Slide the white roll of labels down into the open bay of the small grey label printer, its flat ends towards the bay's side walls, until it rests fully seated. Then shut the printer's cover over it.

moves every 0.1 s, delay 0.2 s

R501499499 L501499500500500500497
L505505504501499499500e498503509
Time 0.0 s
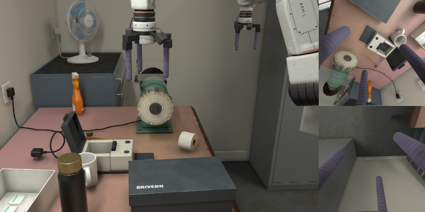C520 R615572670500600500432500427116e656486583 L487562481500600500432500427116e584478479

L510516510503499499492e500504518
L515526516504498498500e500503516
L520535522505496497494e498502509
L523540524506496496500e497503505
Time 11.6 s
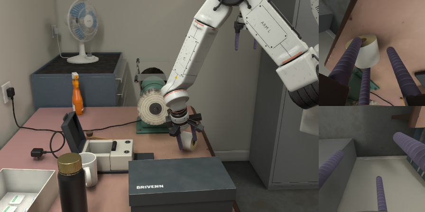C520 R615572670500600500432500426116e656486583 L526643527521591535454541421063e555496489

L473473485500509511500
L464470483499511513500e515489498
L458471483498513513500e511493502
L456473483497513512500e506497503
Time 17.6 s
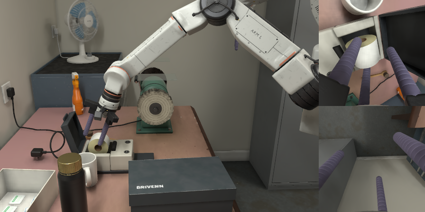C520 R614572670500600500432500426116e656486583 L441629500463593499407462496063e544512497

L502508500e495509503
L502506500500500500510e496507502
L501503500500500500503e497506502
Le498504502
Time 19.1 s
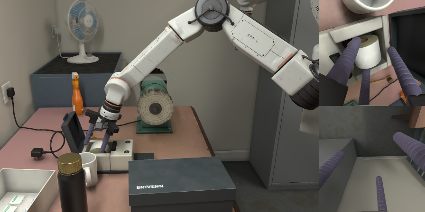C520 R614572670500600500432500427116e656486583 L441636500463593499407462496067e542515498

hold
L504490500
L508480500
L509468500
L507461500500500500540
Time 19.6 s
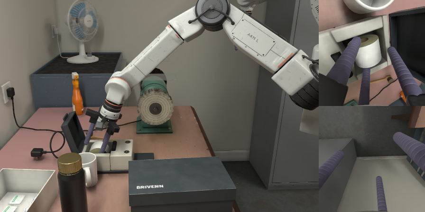C520 R614572670500600500432500426116e656486583 L442633500463593499407463496067e544511498

L501455499500500500540e514485501
L494454499500500500540e510490501
L484458500500500500540
L475467499500500499528
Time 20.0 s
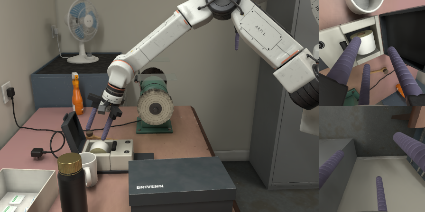C520 R615572670500600500432500427116e656486583 L443615500462592499408462497076e551503497

L466484497
L463500497
L473516498
L485524499
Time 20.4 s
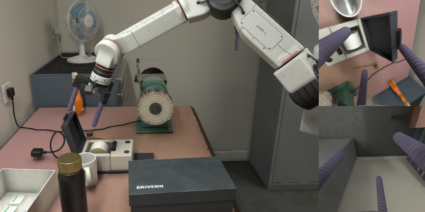C520 R615572670500600500432500427116e656486583 L430604500463593499407463497116e544510493

L494523499
L499518500
L501510500
hold
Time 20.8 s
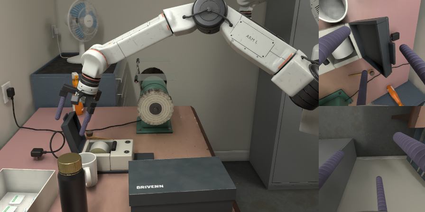C520 R614572670500600500432500426116e656486583 L423615499463593499407463496116e538517493

L501499500
hold
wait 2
L514498500
L527497501e516484511
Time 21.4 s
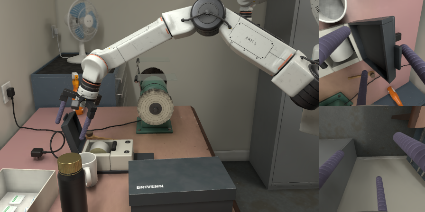C520 R614572670500600500432500426116e656486583 L423616500463593499407463496116e538518493

L536493502e522478512
L541493502
L542495502
L542497502500500498500
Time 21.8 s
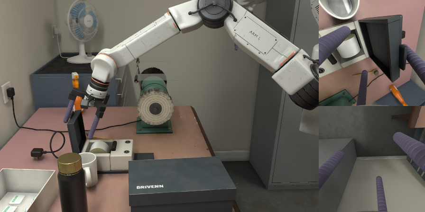C520 R615572670500600500432500426116e656486583 L435615500462592499408462496116e548507496

L542502502500500494500
L542506502500500492500
L541513501500500491500
L537517501500500491500
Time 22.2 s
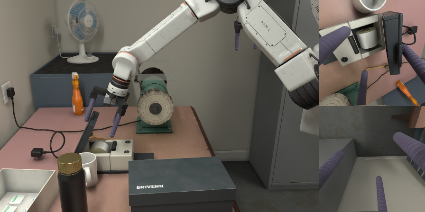C520 R615572670500600500432500426116e656486583 L454615501467594499406467496116e557498497

L529519501500500492500
L521519501501500493500
L516519500501500495500e492509504
L512518500500500497500e494510507
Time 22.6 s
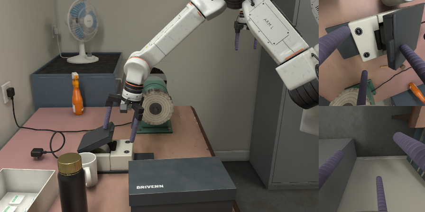C520 R615572670500600500432500426116e656486583 L468623501478598499402478496116e557498496

L509515500
L505510500
L503504499
hold
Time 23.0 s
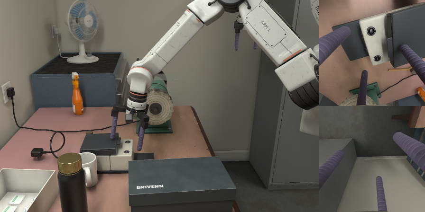C520 R614572670500600500432500426116e656486583 L473631502482598499402482496116e556500498

hold
L501491499
L502480499
L504467500
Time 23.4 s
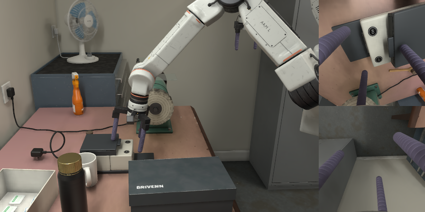C520 R615572670500600500432500426116e656486583 L473631502481598499402481496116e556499498

L508459500
L512458500
L514461500e524485501
L511469500e519490502
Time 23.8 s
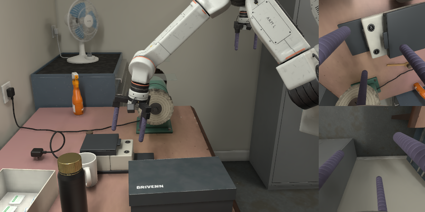C520 R615572670500600500432500426116e656486583 L475616502482598500402482496116e566491495

L508479500e511494501
L504490500e504498501
hold
hold
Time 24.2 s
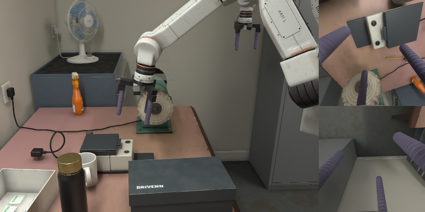C520 R615572670500600500432500427116e656486583 L479604502482598499402482496116e573487495

hold
hold
hold
hold
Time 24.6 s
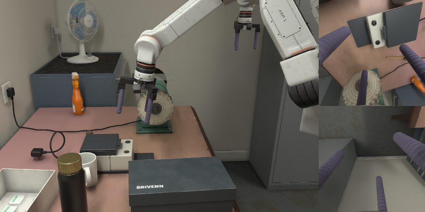C520 R614572670500600500432500426116e656486583 L479604502482598499402482496116e573487495

hold
hold
hold
hold
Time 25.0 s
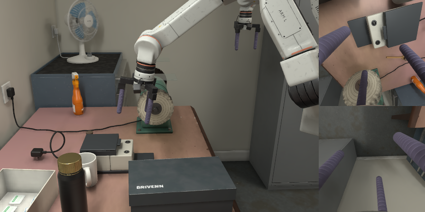C520 R615572670500600500432500426116e656486583 L479604502482598499402482496116e573487495

hold
hold
